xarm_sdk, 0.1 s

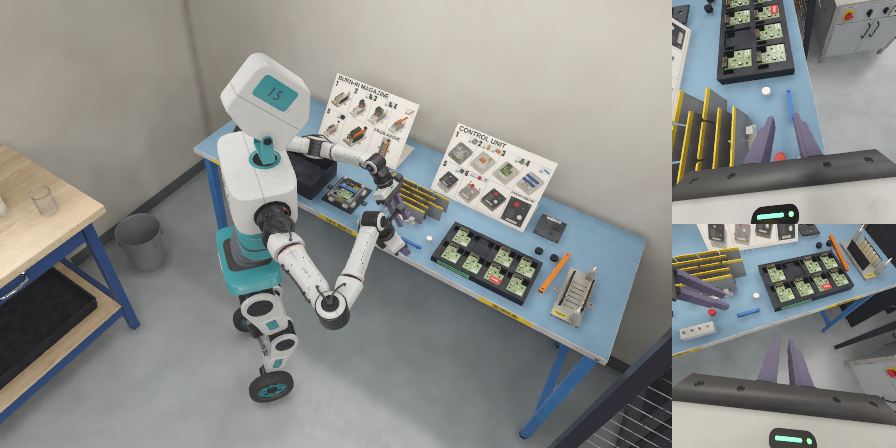R 462 -298 205, 56 10 -82, 18 -98 0, 15. L 568 -78 89, 34 -45 -83, -78 -62 1, 34. Base. Camera -142 -1222 1505, 24 63 -74, 95 -32 4
right.set_servo_cartesian([462.3, -297.9, 204.8, 179.8, -34.7, 10.2])
right.set_gripper_position(98)
left.set_servo_cartesian([567.8, -78.2, 88.5, 179.6, -34.3, -51.5])
left.set_gripper_position(224)
base.move(0.0, 0.0, 0.0)

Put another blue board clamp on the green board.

right.set_servo_cartesian([462.3, -297.9, 204.7, 179.9, -34.7, 10.2])
left.set_servo_cartesian([587.8, -121.5, 75.0, 179.8, -34.8, -51.4])
base.move(0.2, 0.1, 0.0)
